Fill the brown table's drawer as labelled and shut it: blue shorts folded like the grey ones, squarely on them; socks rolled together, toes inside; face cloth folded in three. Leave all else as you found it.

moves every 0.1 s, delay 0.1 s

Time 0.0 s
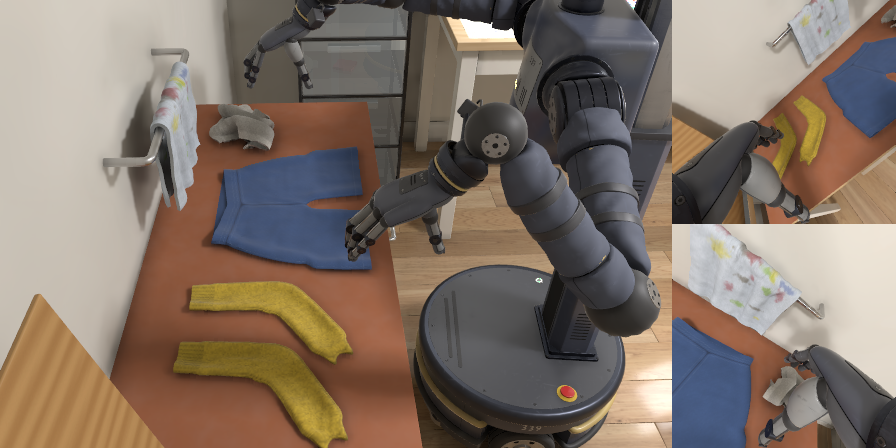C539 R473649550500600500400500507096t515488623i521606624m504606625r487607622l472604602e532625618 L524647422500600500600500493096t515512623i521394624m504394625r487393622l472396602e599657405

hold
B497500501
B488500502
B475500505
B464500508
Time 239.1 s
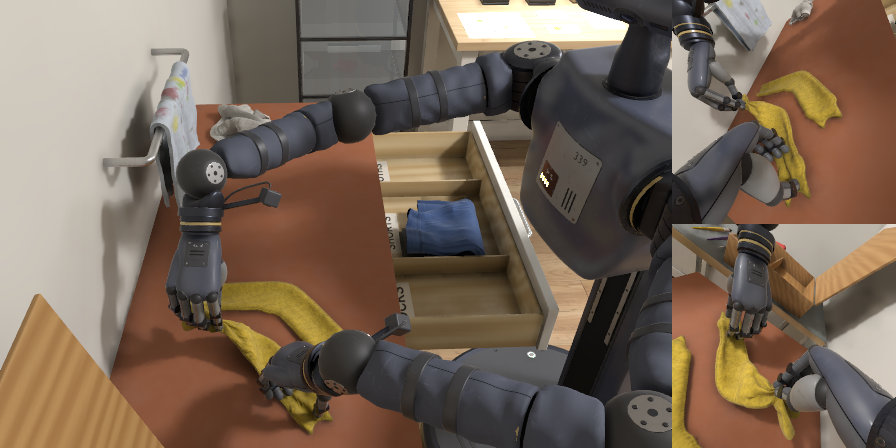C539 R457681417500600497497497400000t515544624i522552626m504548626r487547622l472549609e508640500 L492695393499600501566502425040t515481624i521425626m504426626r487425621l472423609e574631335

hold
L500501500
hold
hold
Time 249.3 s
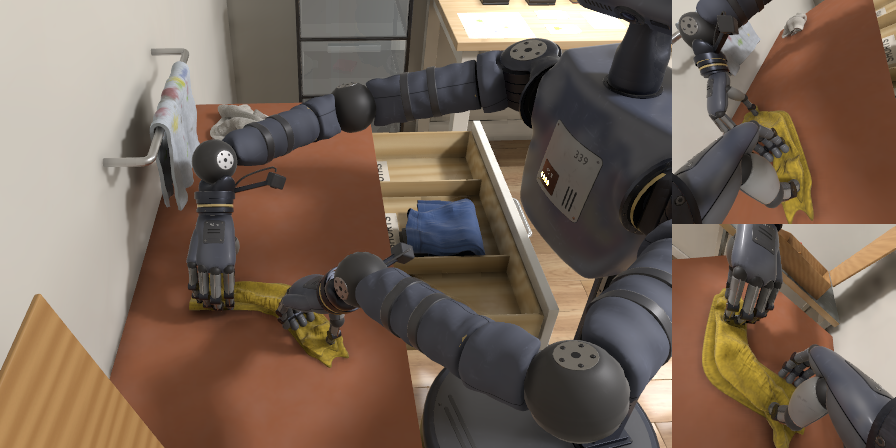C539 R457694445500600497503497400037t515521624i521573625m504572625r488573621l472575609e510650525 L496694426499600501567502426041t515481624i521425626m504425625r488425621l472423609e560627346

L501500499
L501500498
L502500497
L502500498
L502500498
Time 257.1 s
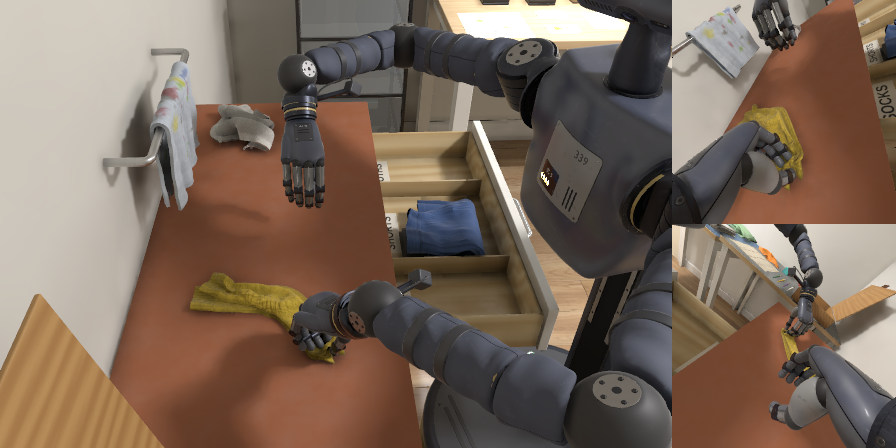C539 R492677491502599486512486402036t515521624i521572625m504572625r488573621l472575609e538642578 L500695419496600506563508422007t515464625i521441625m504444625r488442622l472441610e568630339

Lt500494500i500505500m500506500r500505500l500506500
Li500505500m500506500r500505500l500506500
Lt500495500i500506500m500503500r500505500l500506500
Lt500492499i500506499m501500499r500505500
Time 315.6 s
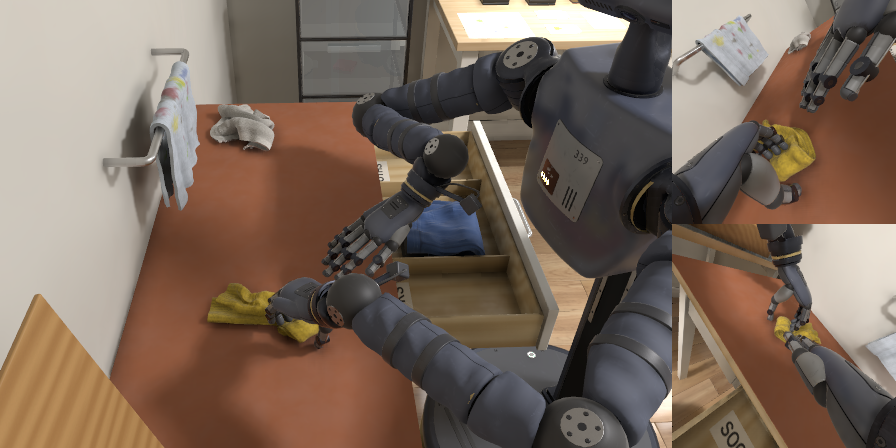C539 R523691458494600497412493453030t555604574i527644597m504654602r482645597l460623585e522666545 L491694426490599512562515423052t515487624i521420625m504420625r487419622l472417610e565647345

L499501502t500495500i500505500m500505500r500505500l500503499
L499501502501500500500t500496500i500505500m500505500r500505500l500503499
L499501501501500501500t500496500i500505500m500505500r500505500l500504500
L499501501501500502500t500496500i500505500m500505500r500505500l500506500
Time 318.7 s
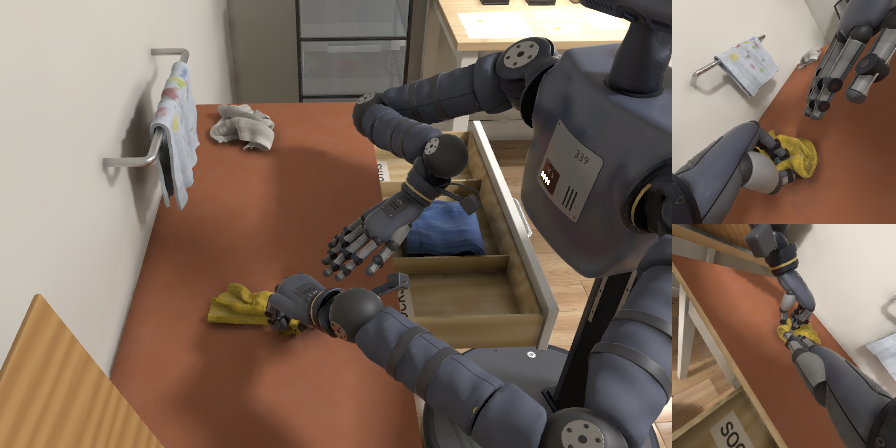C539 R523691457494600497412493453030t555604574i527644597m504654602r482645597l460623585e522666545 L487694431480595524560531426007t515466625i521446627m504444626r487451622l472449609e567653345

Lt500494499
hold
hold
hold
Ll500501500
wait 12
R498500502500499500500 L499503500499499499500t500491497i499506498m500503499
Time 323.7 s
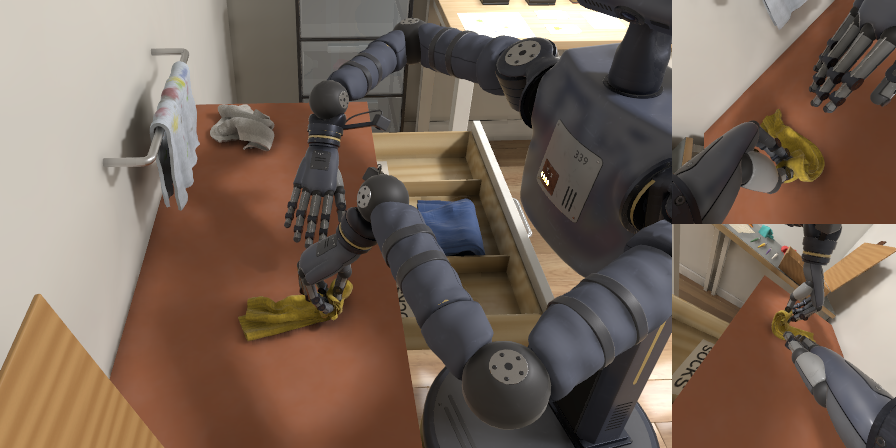C539 R498688487499600492483492402030t555604574i527644597m504654602r482645597l460623585e542641581 L500687437515599499599485494002t513463624i521446626m504444626r487452622l472451609e550646362

L495498500500496490500
L494498500500494486500
L492497499500493484500
L491498499500492484500
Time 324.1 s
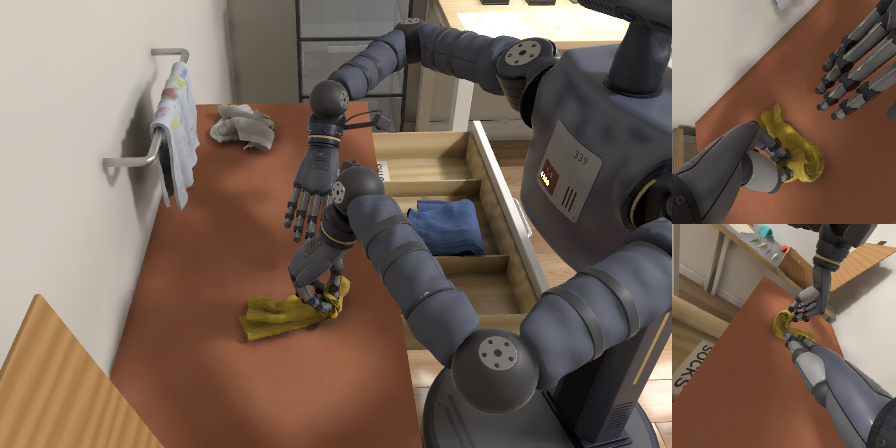C539 R498688487499600492483492402030t555604574i527644597m504654602r482645597l460623585e542641581 L499686437535594501594465502002t512462624i521446626m504444626r487452622l472451609e546644368

L490500499501492483500
L489501499501493483500
L488502498501494483500
L487503497502495483500t509459477
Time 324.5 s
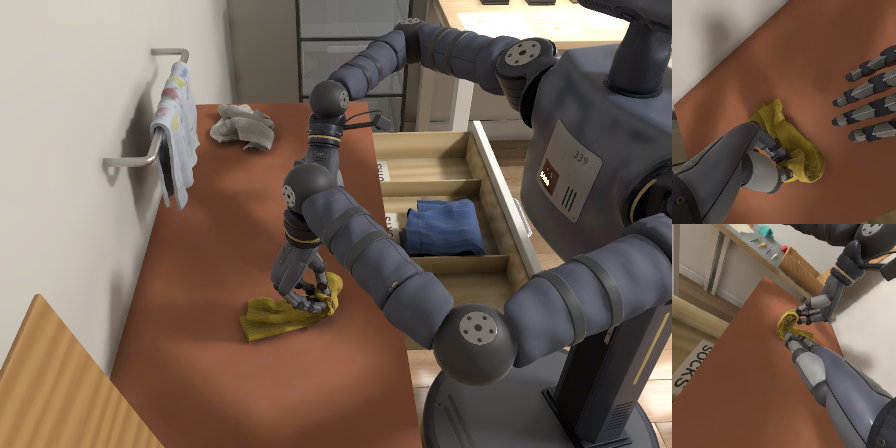C539 R498688487499600492483492402030t555604574i527644597m504654602r482645597l460623585e542641581 L495686437554584507583445510002t512462624i521447626m504444626r487452622l472451609e543643374

L485504497502495483500
L485505496502495484500
L488505497502496489500
L492503498501498493500
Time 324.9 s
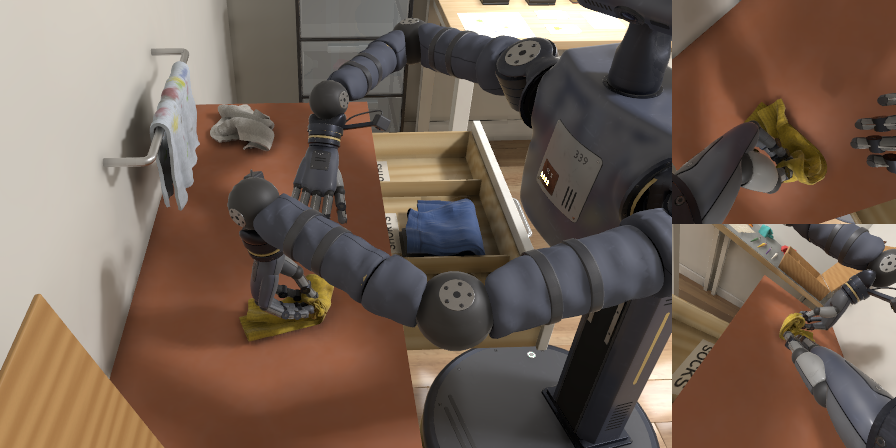C539 R498689487499600492483492402030t555604574i527644597m504654602r482645597l460623585e542641581 L490687436573567514566426513001t512462624i521447626m504444626r487452622l472451609e539642386

L497501498500499497500
hold
hold
hold
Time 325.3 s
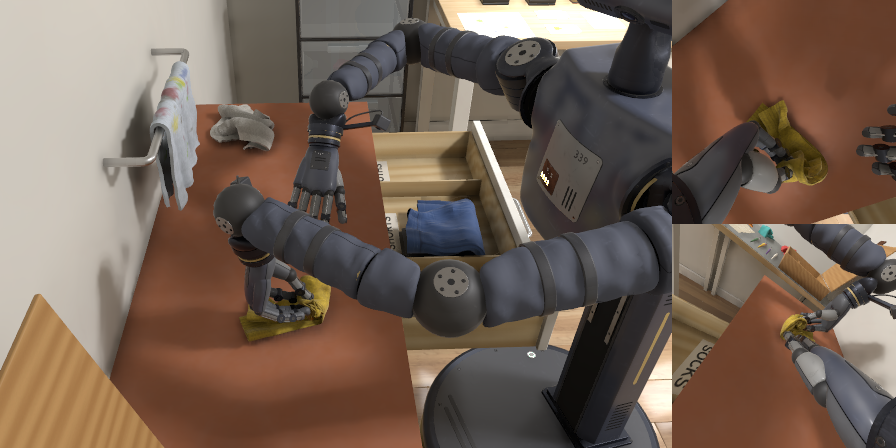C539 R498688487499600492483492402030t555604574i527644597m504654602r482645597l460623585e542641581 L489687435575564516563423513001t512462624i521447626m504444626r487452622l472451609e537641390

R500498497
R499496494501498500500 L499501500
R498494488501497500500
R497492483500496500500 L499501499
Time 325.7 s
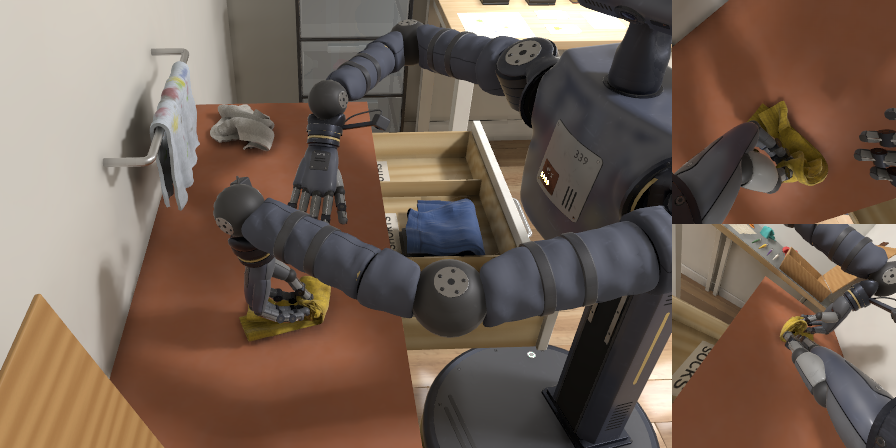C539 R497687485499600493485493401030t555604574i527644597m504654602r482645597l460623585e541641580 L488688435575564516563423513001t512462624i521447626m504444626r487452622l472451609e537641390

R497493481500495500500e484501488 L498501499
R498495480500495501500 L498501500
R499497479500496501500 L498501500e498496503
R500500478 L498501500e499493501
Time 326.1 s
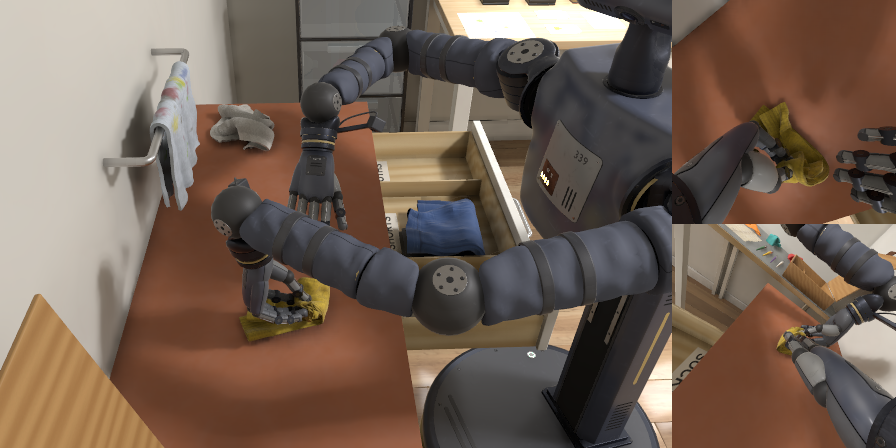C539 R496685477499600493492493401030t555604574i527644597m504654602r482645597l460623585e534643575 L488688435575564516563423513001t512462624i521447626m504444626r487452622l472451609e537641391

R502502477500499500500 L498501500e498494502
R505504478 L498502499e498496502
R505506483 L498502499e499496502
R503508488 L498502499e498497503
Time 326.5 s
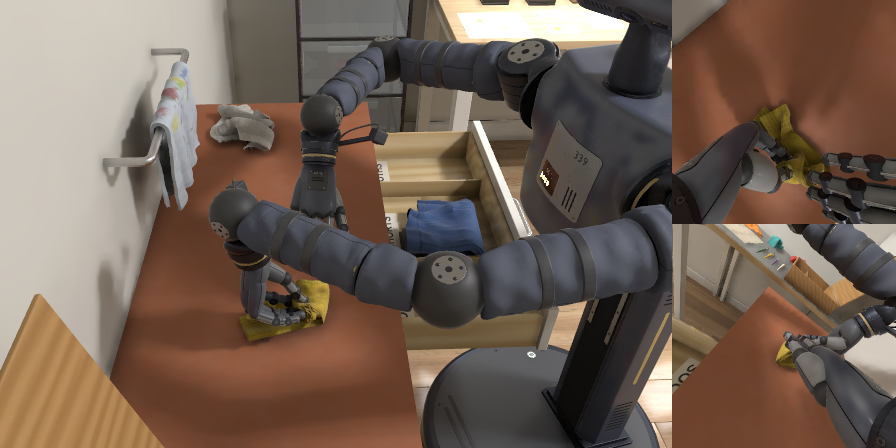C539 R498687467499600493493493400030t555604574i527644597m504654602r482645597l460623585e528646567 L487689435575564516563423513001t512462624i521447626m504444626r487452622l472451609e537638392

R501512493 L498501500e498495503
R499516497 L498501500
R497519499 L498501499
R496521499 L499502499
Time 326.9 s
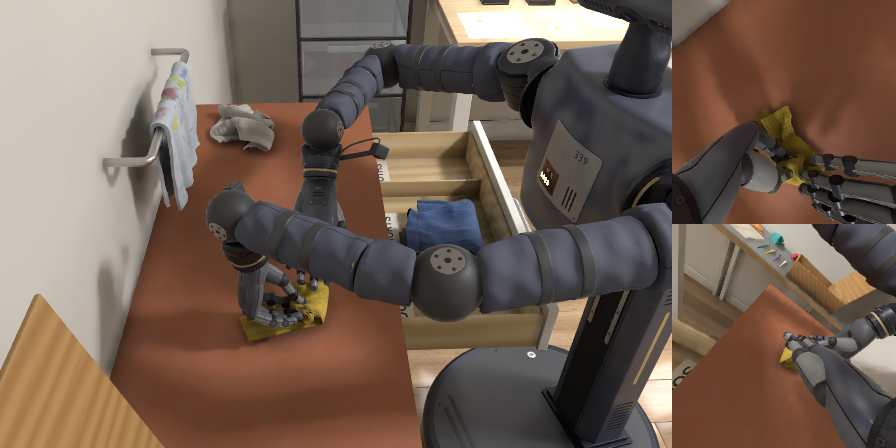C539 R498693465499600493493493400030t555604574i527644597m504654602r482645597l460623585e527649565 L486690435575564516563424513001t512462624i521447626m504444626r487452622l472451609e536637393

R497518499 Le499496501
R498512500 L500501500
R499506501
Rr501499501
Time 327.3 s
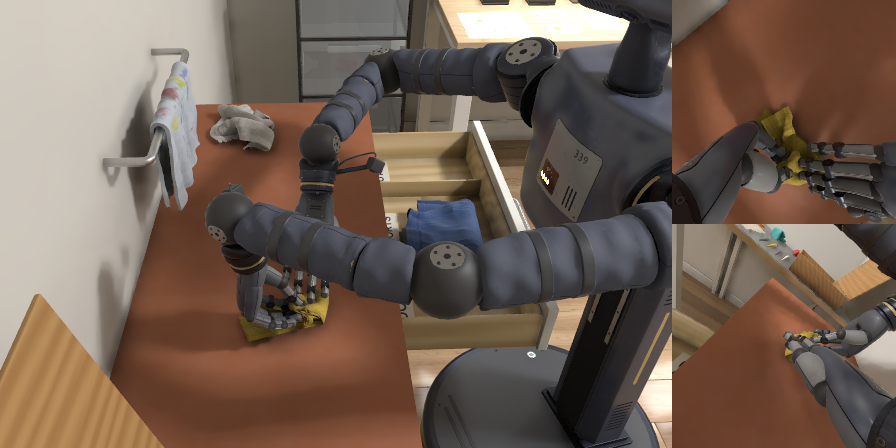C539 R496698464499600492493492401030t555604574i527644597m505654601r482645596l460623585e527650565 L485691434575564516563424513001t512461624i521446627m504444626r487452622l472451609e536636393

Rm499498501
Rm499498502
Rr500499502
Rm499498502 L499498500t508465482i498522489m500511494r500499500l500498500
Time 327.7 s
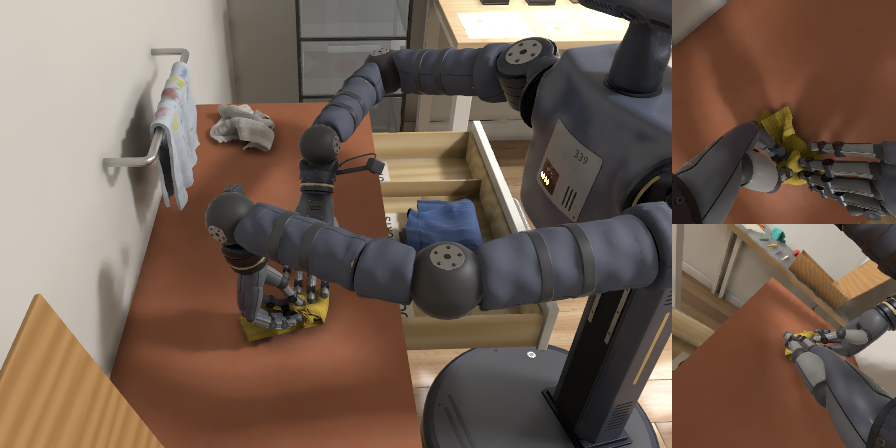C539 R496698464499600492493492401030t555604574i527644597m505654600r482646596l460623585e528651565 L485691435575564516563424513001t512461624i521446627m504444626r487452622l472451609e536636393

Rm499497503 L498498499500500501500t505483492i499509495m500503497r500492500l499493501
L498497499499500503500t504503499i500492500m500494499r500488500l499486501
L498497499499500503500t503509500i500490499m501492499r500486500l500486500
Rr501499501 L498497499500500503500t503511501i500491499m500492500r501489500
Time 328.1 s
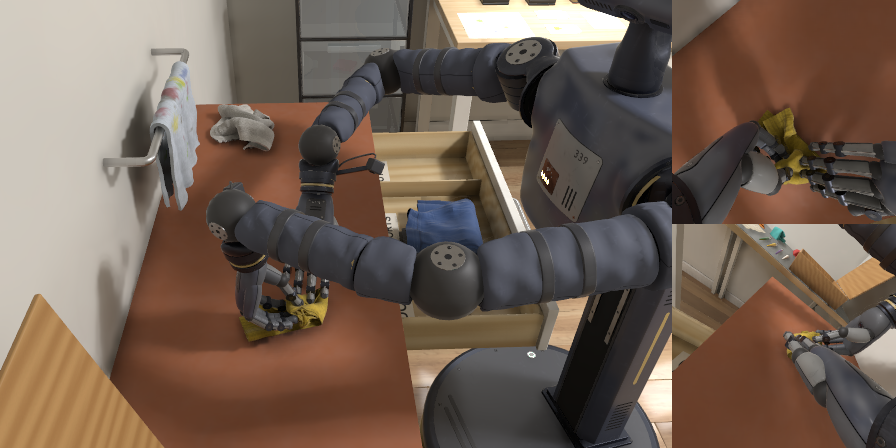C539 R496699465499600492493492401029t555604574i527644597m504652602r482645598l460623585e528651565 L485690434573567515565425514006t514462623i521442626m504441625r487444622l471442610e536636393

L498498498500500503500t501510501i500494498m500495500l501494499
Rm500501499r500500499 L498498498t500504501i500498500m500499501
L498498499499500502500t500500501m500501500
Rr500501499 L499498500t500498500i500501501
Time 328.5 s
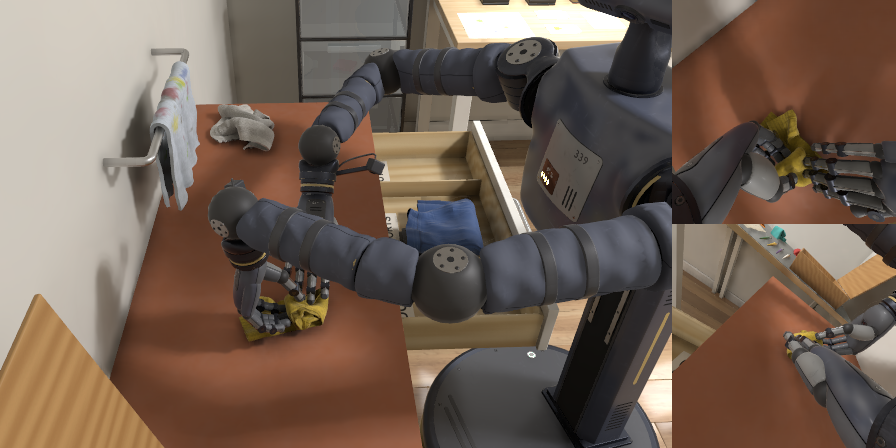C539 R496699465499600493493493400029t555604574i527644597m504653602r482644598l460623585e527651565 L483689434570570515568428514023t515472625i521434625m504435626r488435622l472433609e537635391

L500499499500500501500
hold
hold
hold
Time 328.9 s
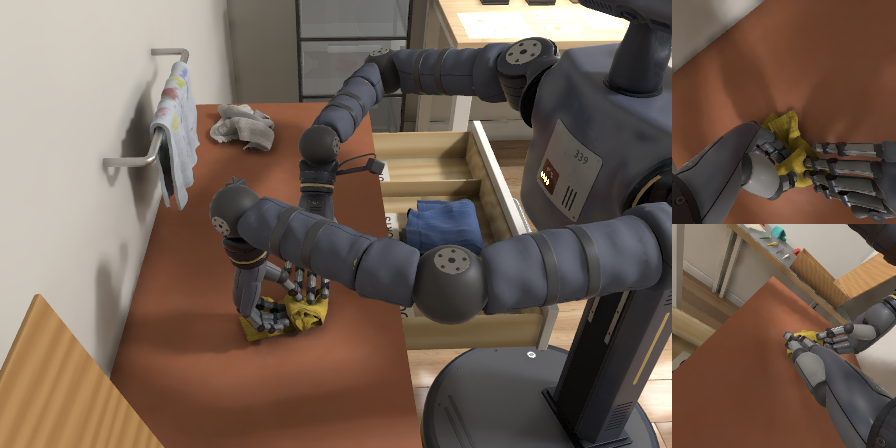C539 R496699465499600493493493400030t555604574i527644597m504653602r482645597l460623585e527651565 L483689433570570515569429514020t515470624i521435626m504436625r488435622l472433609e537635390

R498500500 L497500499499500503500t500509500i500492500m500492500r500492500l500491500
R496501499 L494499498499499506500t500517500i500483500m500484500r500486500l499483500e501495493
R494501499 L490497496498499510500t500520500i500481500m500483500r500480500l500483501e502493489
R493501499 L488497495497500514500m500486500r500487500l501490500e503494485
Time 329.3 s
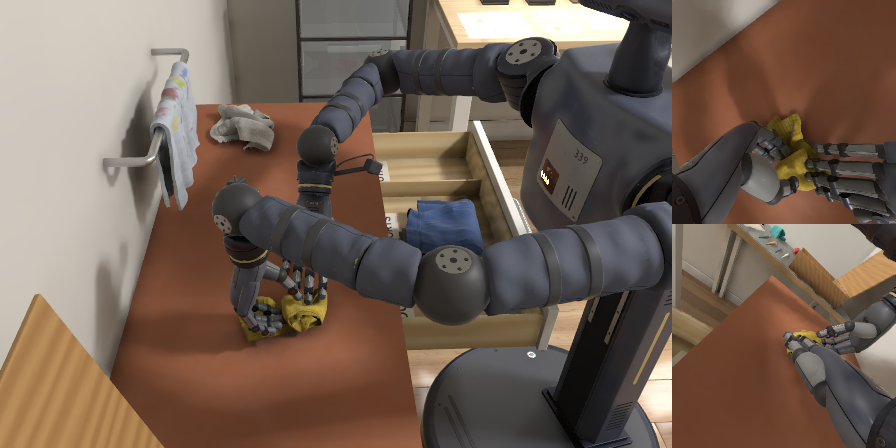C539 R495699464499600493493493400030t555604574i527644597m504653602r482645597l460623585e527651564 L481688433565575514573433516041t515481624i521424626m504425625r488425622l471421609e537634389

R495501499 L491496496497500516500r500492499e505494479
R498501499 L496495497497500517500l501497499e506491475
L500492498496500517500e507492476
R500499500 L501490499496500517500e507493479
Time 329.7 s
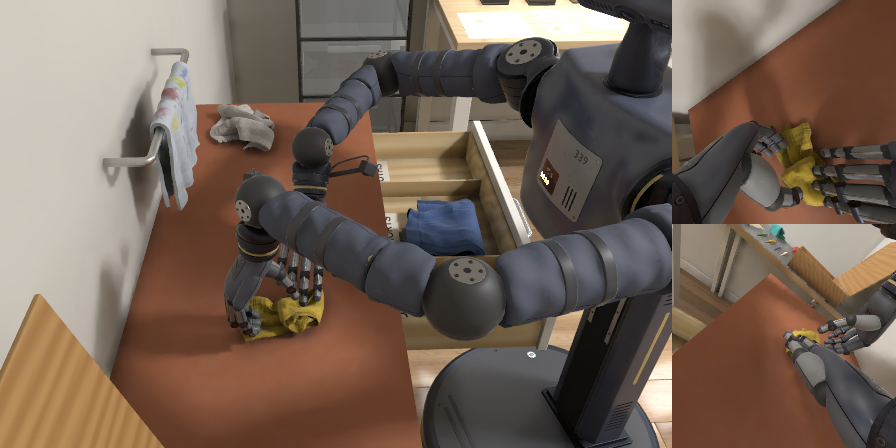C539 R493700464499600493493493400030t555604574i527644597m504653602r482645597l460623585e526651563 L477687431545589509587454519061t515491624i521415626m504415625r488414621l473414609e539631380

L502489500497500517500l500499500e507491480
L504491500497500517500
L507492501497500517500
L512493502497500516500
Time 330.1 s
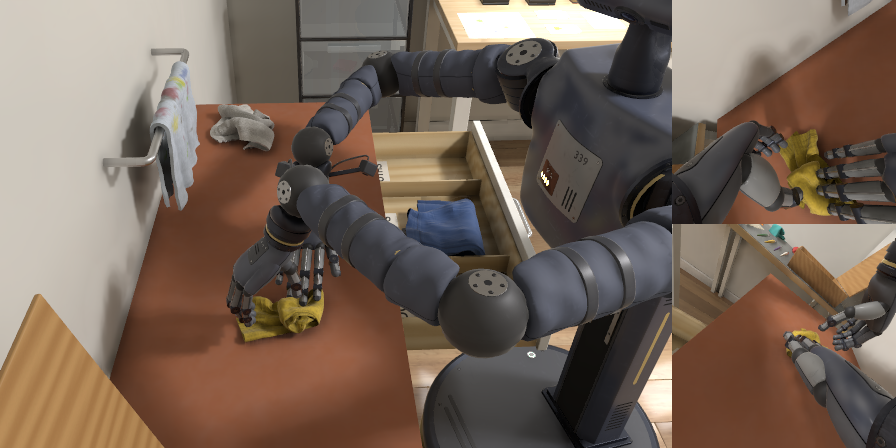C539 R493699464499600493493493400030t555604574i527644597m504653602r482645597l460623585e526651563 L478683431517598504596482521062t515492624i521415626m504415625r488414621l473412609e543627370

L517493503497500516500
L520494503497500515500
L517496503498500511500
L511498502499500507500e502495497
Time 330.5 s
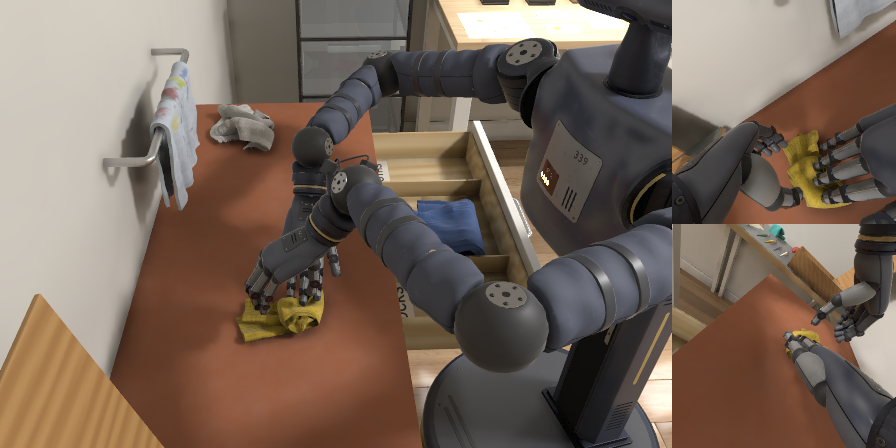C539 R493699464499600493493493400030t555604574i527644597m504653602r482645597l460623585e526651563 L484680432497600500598503521062t515492624i521415626m504415625r488414621l473412609e546625365

L505500501499500503500e501497498
Le500499500
L500500500
hold
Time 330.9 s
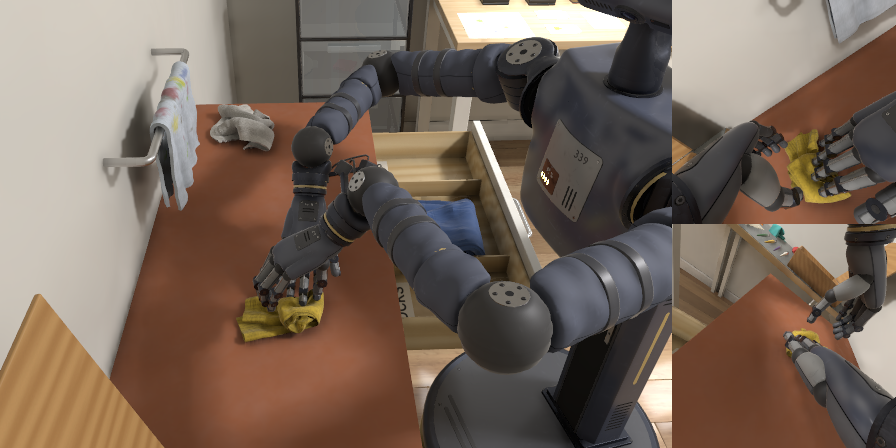C539 R493699464499600493493493400030t555604574i527644597m504653602r482645597l460623585e526651563 L486680432493600499597507521062t515492624i521415626m504415625r488414621l473412609e546624364

hold
R500500500
hold
Li500499500
L502501501t500502500i500497500m500498500r500498500l500498500
L506501502500500501500
L511503505499500502500
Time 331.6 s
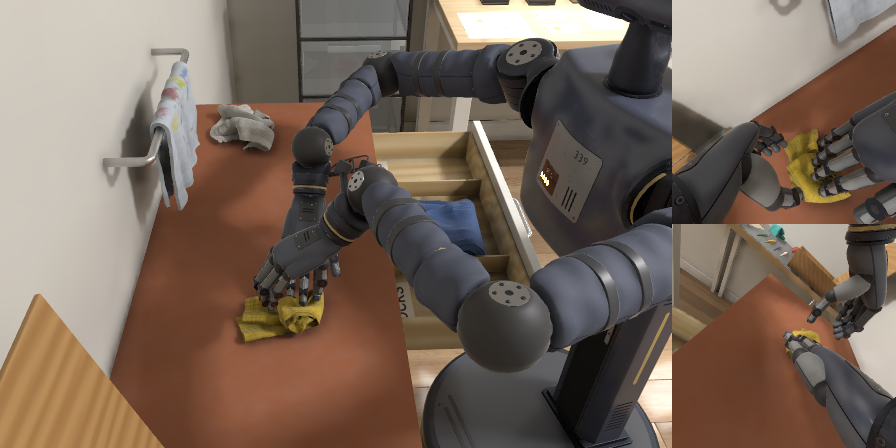C539 R493699464499600493493493400030t555604574i527644597m504653602r482645597l460623585e526651563 L486680432493600499597507521062t515492624i521414626m504414625r488414621l473411609e546624364

L516506507499500503500
L515508507499501504500
Rm500500501 L512510505499501504500
L507513503
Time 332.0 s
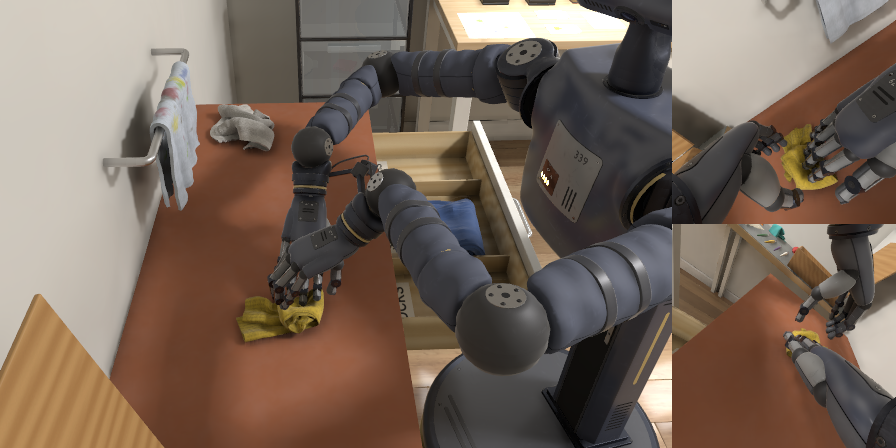C539 R493699464499600493493493400030t555604574i527644597m504653602r482645597l460623585e526651563 L491682435488599497597512521066t515493624i521413626m504413625r488412621l472410609e546626364

L503515501500500501500
L500517500
L500519500e499509503
L500516500e499507503
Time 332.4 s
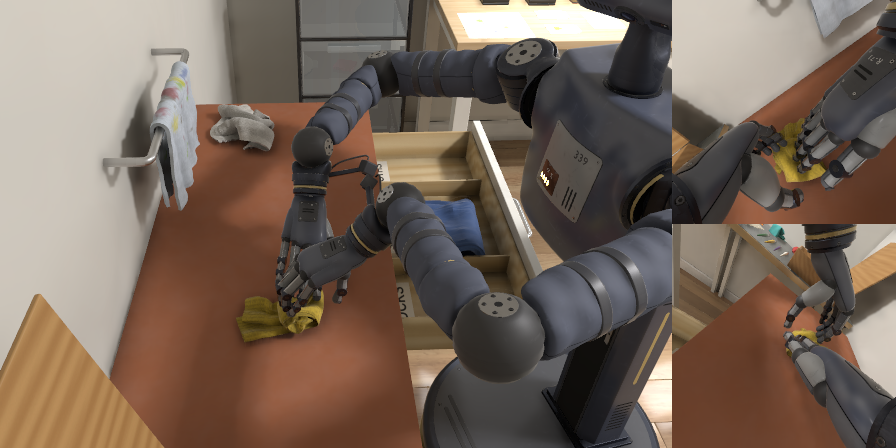C539 R493699464499600493493493400030t555604574i527644597m504654602r482645597l460623585e526651563 L493689436486599497597514520066t515493624i521413626m504413625r488412621l472410609e546630365

L500511500e499504503
L500507500e500503500
hold
hold
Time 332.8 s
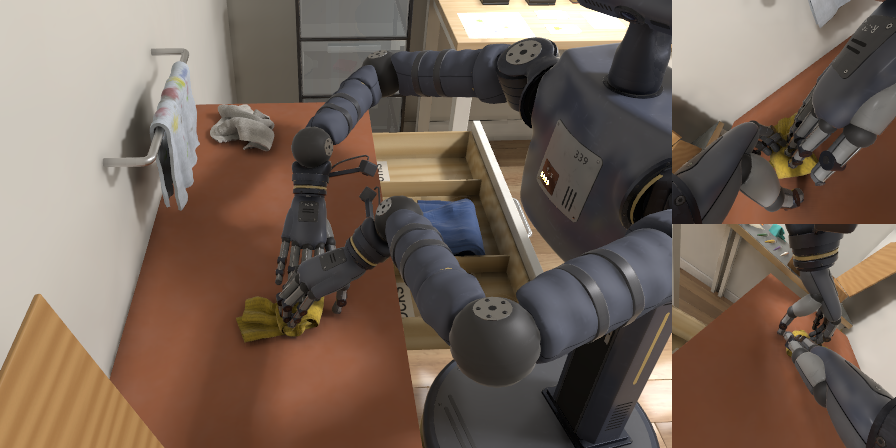C539 R493699464499600493493493400030t555604574i527644597m504653602r482645597l460623585e526651563 L493694436486599497597515520066t515493624i521412626m504413625r488412621l472410609e545632366

hold
R499496502 Li500501499
R498491505500500499500
R496486510 Li499501500
R493482515m500500499
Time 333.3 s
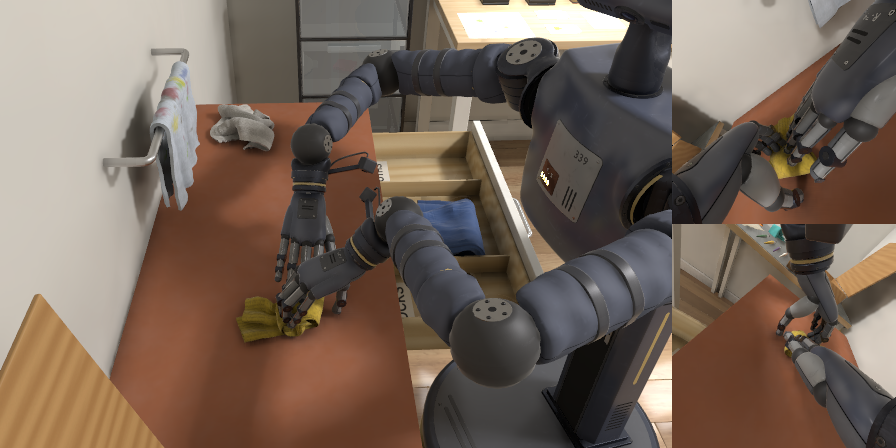C539 R493698465500600493493493400030t555604574i527644597m504653602r482645597l460623585e527650564 L493694436486599497597515520066t515494624i521413625m504413625r488412621l472410609e545632366

R491482519 Lm500499500
R489484522m500500499 Li500501500
R487487524
R487490524
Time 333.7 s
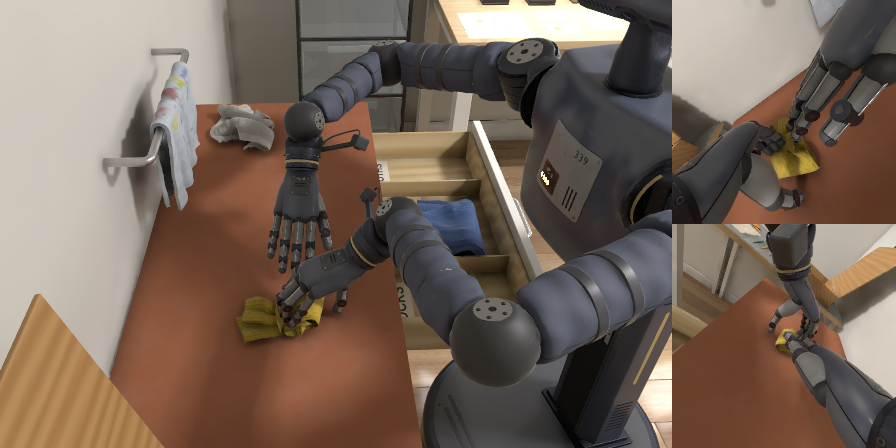C539 R489690473500600493493493400030t555604574i527644597m504653602r482645597l460623585e529647568 L493694436486599497597515520066t515494624i521412625m504412625r488412621l472410609e545632366

R489493520
R493497513
R497499506
hold
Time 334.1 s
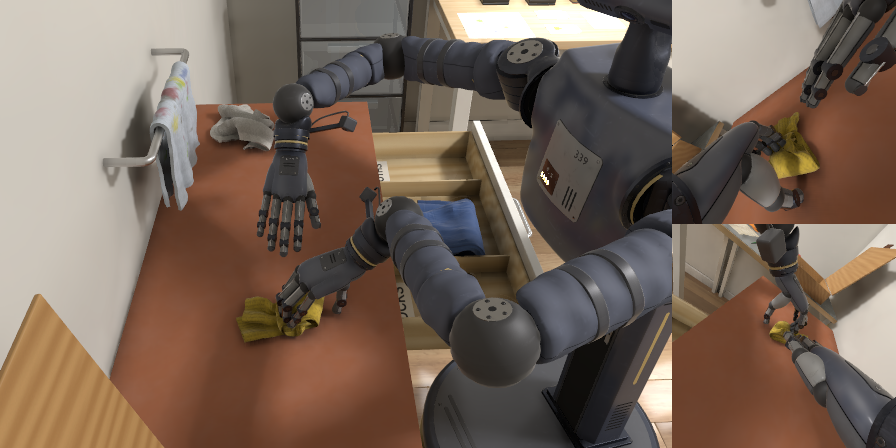C539 R484687482500600493493493400030t555604574i527644597m504653602r482645597l460623585e532645571 L493694436486599497597515520066t515494624i521413625m504412625r488412621l472410609e545632366

Lm501500500
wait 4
Li501501501m500501501
Lt500496500i500505500m499503500r500504500l500502500
Lt500488500i500512500m499512500r500512500l500511500
L499501499500499500500t500488500m500512500r500512500l500511500
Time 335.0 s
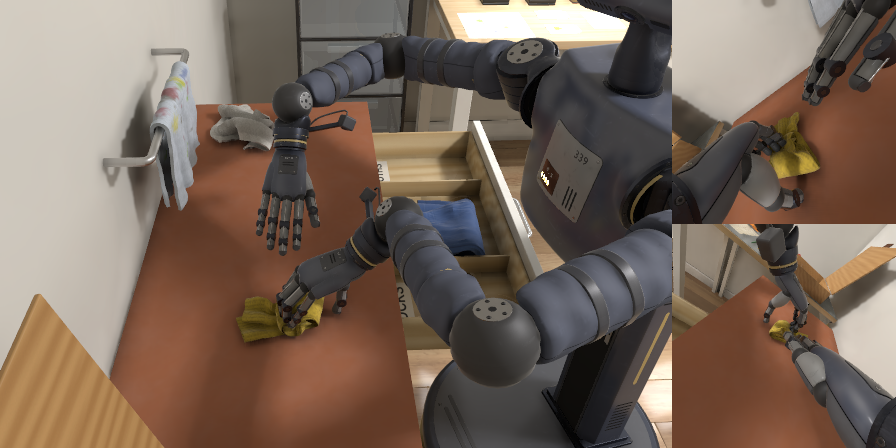C539 R484687482500600493493493400030t555604574i527644597m504653602r482645597l460623585e531645571 L493694436486599497597515520065t515493624i521413626m504413626r488413621l473411609e545632366

L499501499500499501500t500489500i500512500m500512500r500512500l500511500
L498501500500500501500t500490500i500512500m500512500r500512500l500511500
L498501500500500502500t500491500i500512500m500512500r500511500l500512500
L498501499500500502500t500491500i500513500m500512500r500511500l500511500
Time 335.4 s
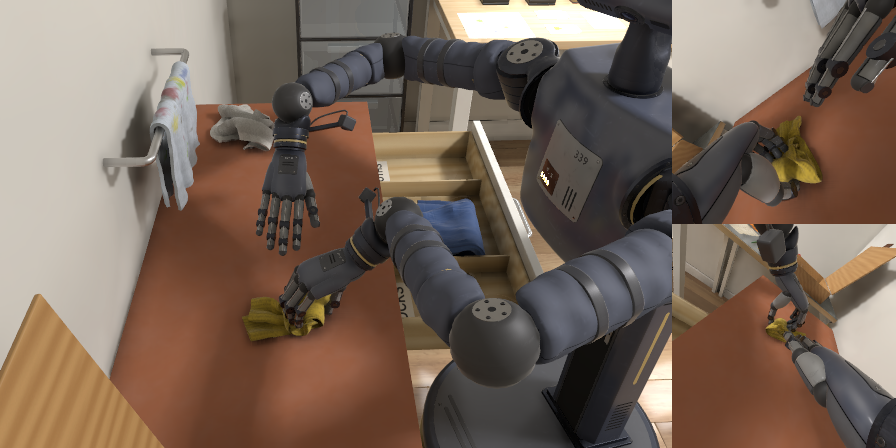C539 R484687482500600493493493400030t555604574i527644597m504653602r482645597l460623585e531645571 L492694436484599497596516521038t515480624i521427626m504427625r488428621l473425609e545633366

L498502499499500502500t500490500i500513500m500512500r500510500l500511500
L498502499499500502500t500489500i500507500m500506500r500504500l500505500
L498502500500500502500t500493500i500507499m500506499r500504500l500505500
L499503500500500502500t501485495i499512496m500507497r500507500l500507500
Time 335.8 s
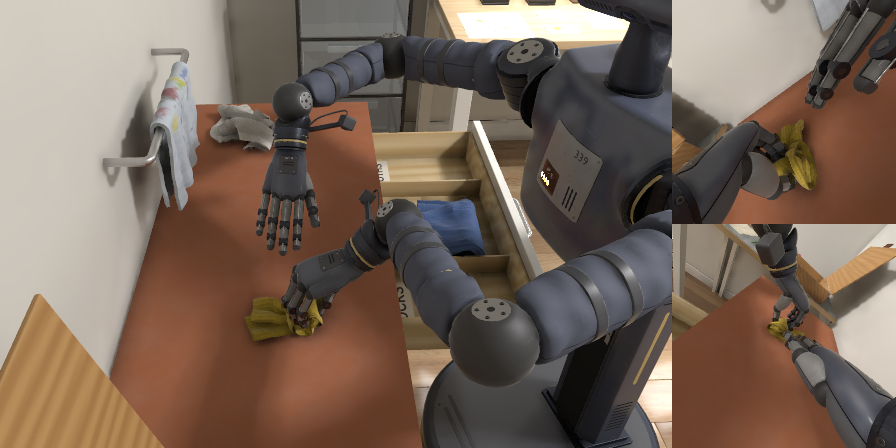C539 R484687482500600493493493400030t555604574i527644597m504653602r482645597l460623585e531645571 L491694435480598496596520521016t515470625i521439626m504439626r488440621l472439609e545633366

L498503499t503471488i499520493m501512496r500509500l500508500
L497503499499500501500t504465483i499522491m501513495
L497503499499500502500t503469485
L498503500500500502500t502472487i496518492m500510495
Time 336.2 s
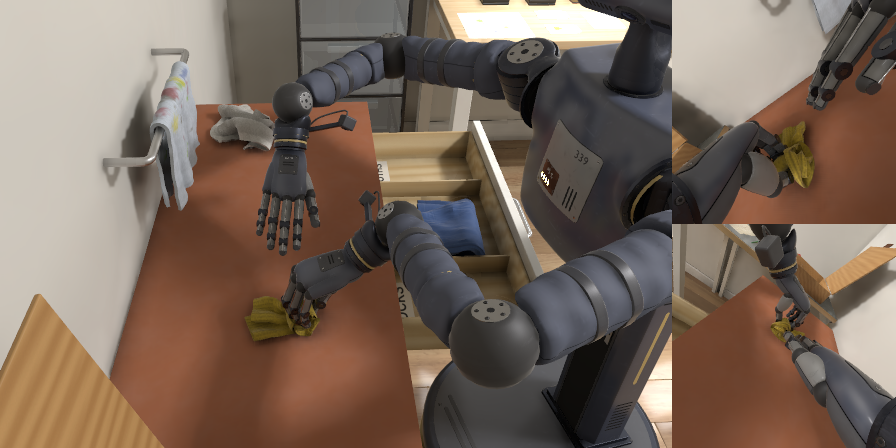C539 R484687482500600493493493400030t555604574i527644597m504653602r482645597l460623585e531645571 L490694435477597495595523521006t517464623i527444625m504442626r488448622l472446610e545633366

L498503500500500502500t502475490i491514495m500510496r500502500l500502500
L497503499499500502500t502479492i492512495m500509496r500502500
L497504499499500502500t502484495i498513496m501508497r500502500
L497504499500500502500t502488496i499511496r500502500l500502500
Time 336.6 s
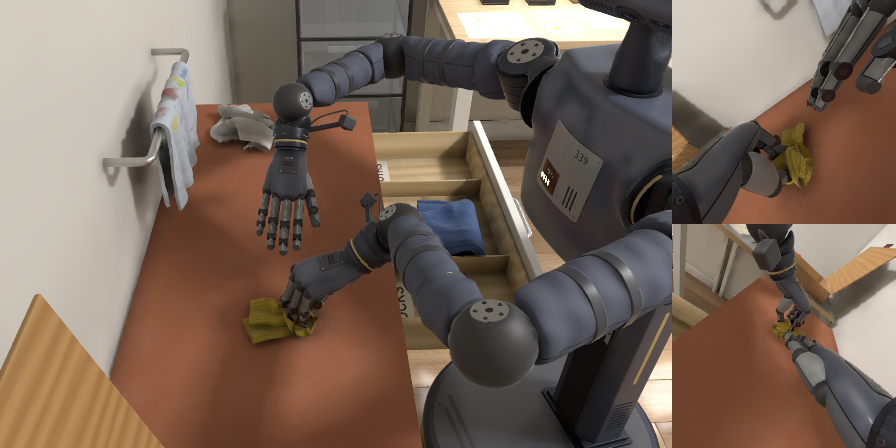C539 R484687482500600493493493400030t555604574i527644597m504653602r482645597l460623585e531645571 L489694435474597494594526521006t514463623i521443626m503442626r488449622l472448610e545634366

L497504499500500502500t502491498i499509497m501507498
L497504498499500502500t501493498i499507498m501506498r500502500
L497504499499500502500t501494499i499506498m501505498
L497505499500500502500t501495499
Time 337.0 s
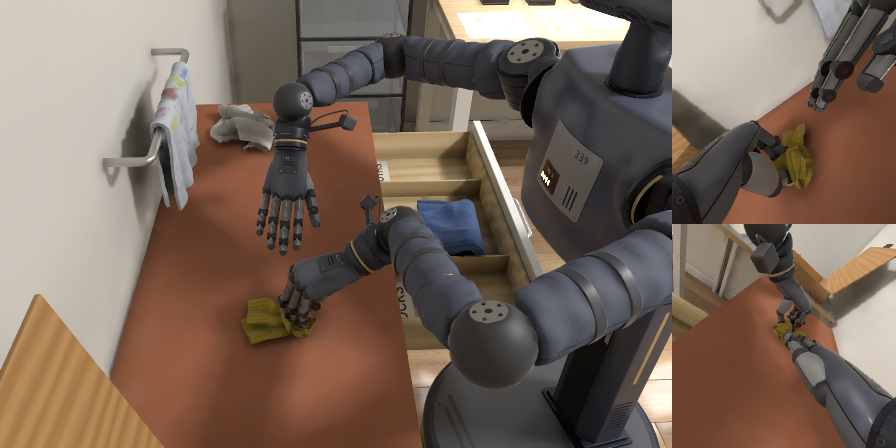C539 R484687482500600493493493400030t555604574i527644597m504653602r482645597l460623585e531645571 L488694435471596494593530520007t514466624i522444626m504443626r487451622l472450610e545634367

L497505499500500502500t501496500i499505499m500504499r500501499
L497505498499500502500t501496499i500504499
L497505499m500503499
L497505499500500501500m500504499r500501500l501501500
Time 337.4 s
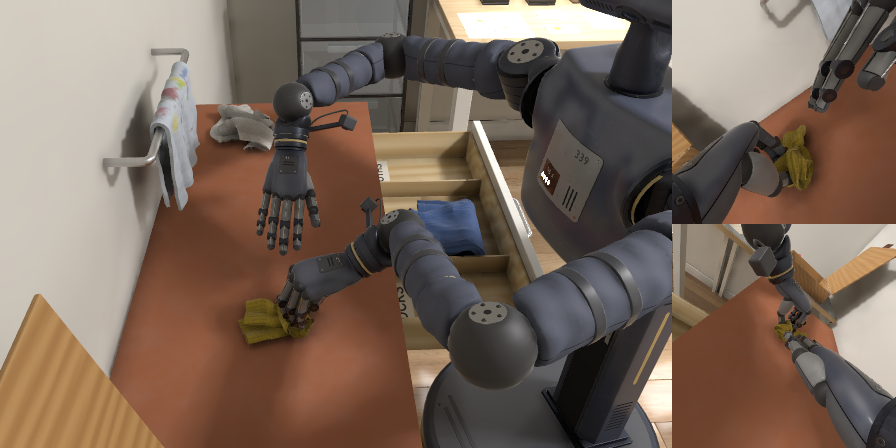C539 R485687482500600493493493400030t555604574i527644597m504653602r482645597l460623585e531645571 L487694434468594493592533520008t515468625i521445626m504444626r487452622l472450610e545635367

hold
hold
Lt500496499
Lm501503499
Li499503499
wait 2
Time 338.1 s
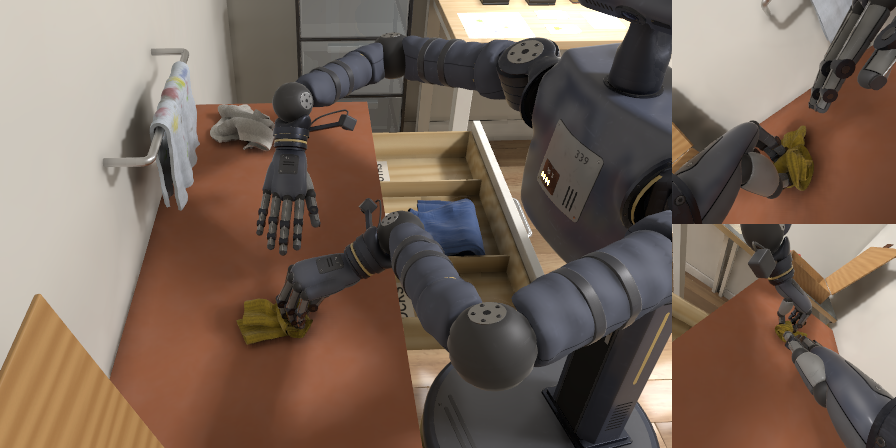C539 R485687482500600493493493400030t555604574i527644597m504653602r482645597l460623585e531645571 L486694434467594493592534520009t515469625i521445626m504444626r487452622l473451610e545635367

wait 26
L499504499500500497500
L499503499501500494500t501486497i499508498m500505498e500495499
L499502499502500490500t503473491i499515494m500509496
L499500499502500486500t505460481i498522489m501513493
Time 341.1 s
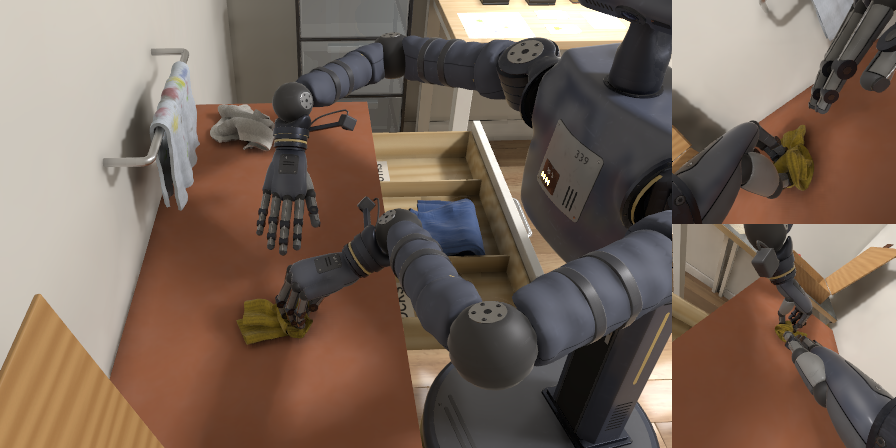C539 R484687482500600493493493400030t555604574i527644597m504653602r482645597l460623585e531645571 L486694434472596494594529520008t515468625i521446626m504444626r487452622l473451610e545633366

L499499499503500484500t506457478i498525488m501514493
L500498499503500483500
L499497500503500483500t506459478i497525488m501515493
L499497500503500483500t506458477i498527487e498492503
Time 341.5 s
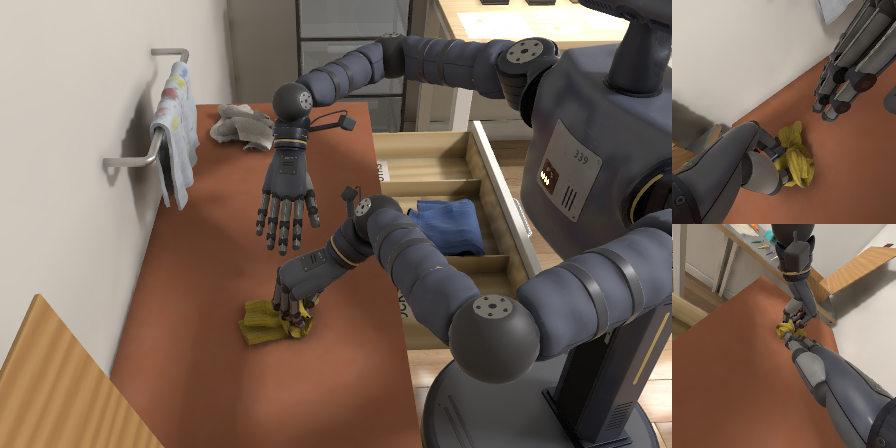C539 R484687482500600493493493400030t555604574i527644597m504653602r482645597l460623585e531645571 L487693434495600498598505521004t515464625i521445626m503445626r487452622l473451610e545631366

L498497500504500483500m502516493
L498497500504500483500i497527487r500501500
L498497500503500483500
L498498499503500483500t506457476i497527487
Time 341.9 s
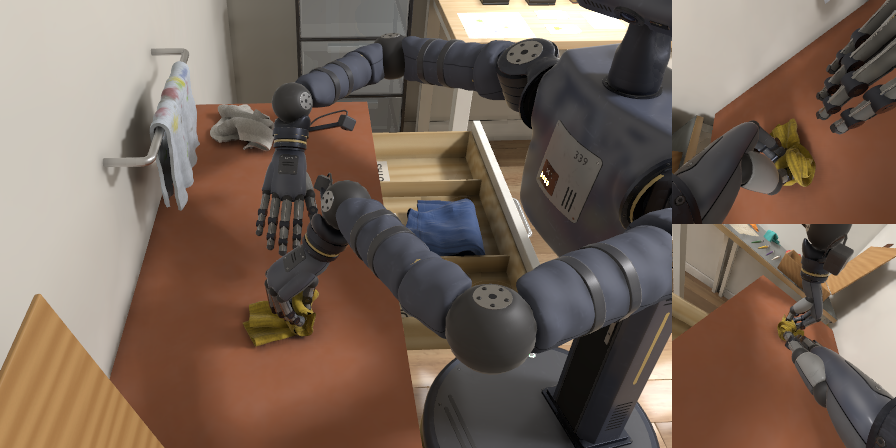C539 R484687482500600493493493400030t555604574i527644597m504653602r482645597l460623585e531645571 L487691434517598503596482521004t515465625i521446626m501446626r487452622l473451610e544629368

L498499499503500484500i497527487
L498500499503499484500t506456476m504514493
L497500500503499483500i497527487
L496500500504500483500m504514493
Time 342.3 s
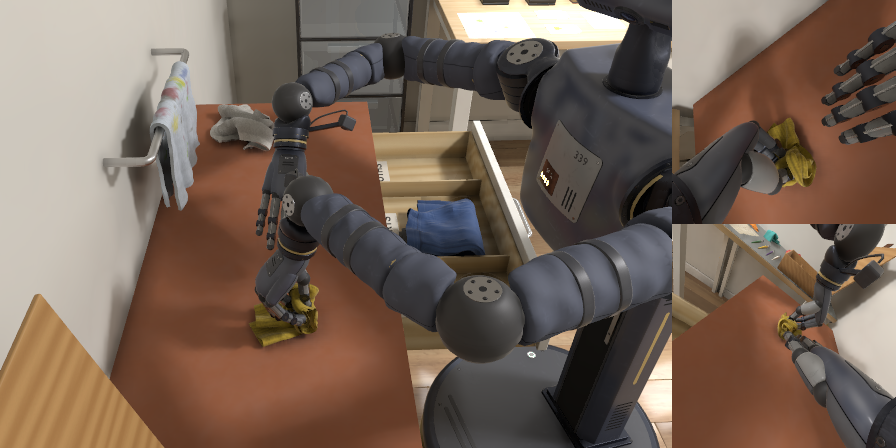C539 R484687482500600493493493400030t555604574i527644597m504653602r482645597l460623585e531645571 L487691434544589509587455520003t515465625i521447626m501447626r487453622l473451610e541631375

L496501499504500484500
L495502498503500484500
L495502499503500484500m504514493
L496501499503500485500i497527487
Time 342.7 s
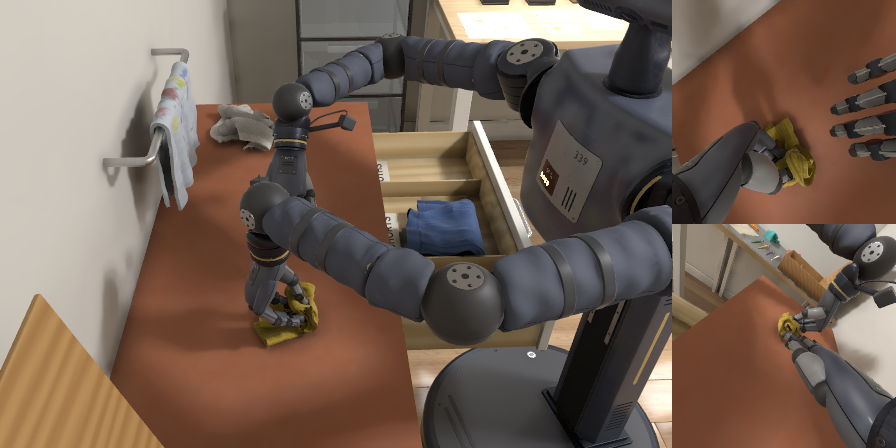C539 R484687482500600493493493400030t555604574i527644597m504653602r482645597l460623585e531645571 L486691434562577513575436517003t515465625i521447626m501448626r487453622l473451610e539633382

L496501499502500489500
R500500500 L498501499501500493500
Lm501515492
hold
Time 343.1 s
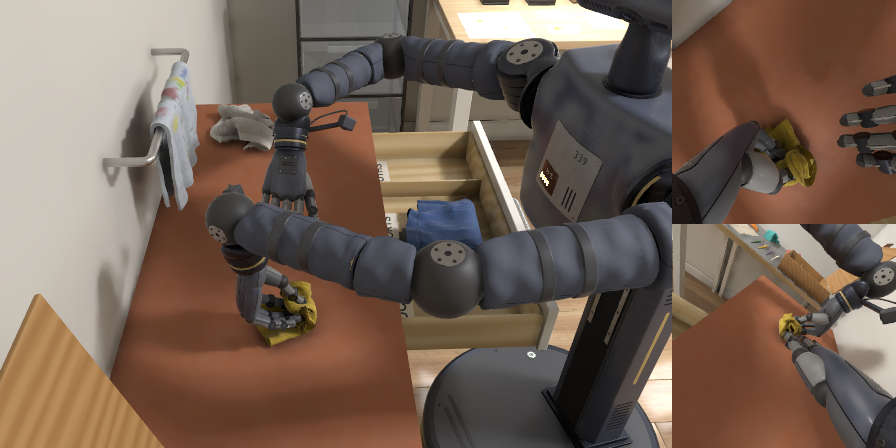C539 R484687482500600493493493400030t555604574i527644597m504653602r482645597l460623585e531645571 L485691434575564516563424514003t516466625i522448626m504448627r487453622l473451610e536635393

hold
R503499498
R506497496 Lt505454475
R509495493
